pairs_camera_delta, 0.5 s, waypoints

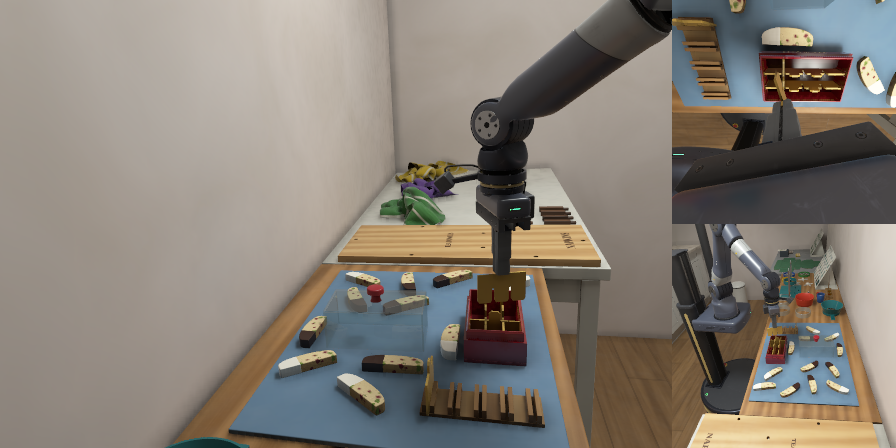R 259 65 817, 8 96 28, -4 -28 96, 2. Base. Camera 463, -8 -96 -27

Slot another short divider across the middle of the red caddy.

position x=+3 y=+2 z=+41 rotation rx=+1.5 ry=+16.6 rz=+5.0 grip=-2 | base forward=+0 left=+0 turn_left=+0.0
